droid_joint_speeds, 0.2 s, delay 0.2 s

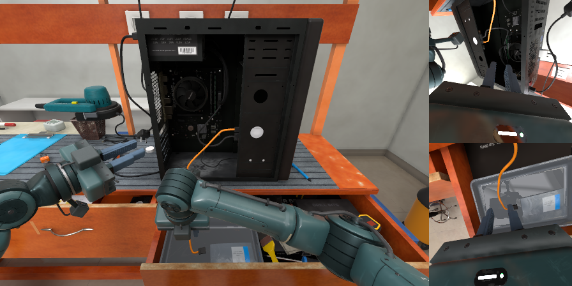R joints 64 2 -73 92 45 -101 -103, 457 68 925, 32 1 -95, 2 -100 -1, 30. L joints 15 37 -1 127 67 -42 -33, 500 176 1138, 76 -65 1, 60 71 37, 20. Torso joints 406. Base. Head 0 29. Camera 120 0 1361, 88 0 -48, 0 -100 0

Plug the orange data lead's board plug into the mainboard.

[-0.03, -0.03, -0.07, -0.34, -0.07, 0.27, -0.18, 0.78, 0.00, 0.00, 0.00, 0.00, 0.00, 0.00, 0.00, 0.82, 0.000, 0.000, 0.000, 0.00, 0.00, 0.00]
